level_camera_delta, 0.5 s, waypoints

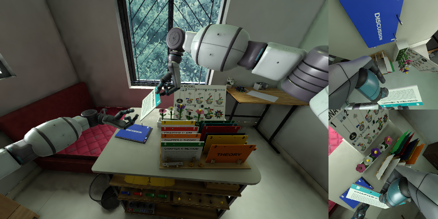R -25 236 545, -74 67 -8, 67 73 -12, 0, tips 21 49 153, 25 67 155, 9 55 79. L -182 369 538, 84 -53 11, -54 -81 22, 6, tips 21 -39 153, 24 -77 155, 9 -54 93. Base. Head 0 32. Camera 571, 0 53 85, 100 0 0

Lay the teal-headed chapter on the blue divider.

R494500505496508505500t502515495i502485494m500500500 L505494502507508495499t500500500i500500500m500500499 E500501
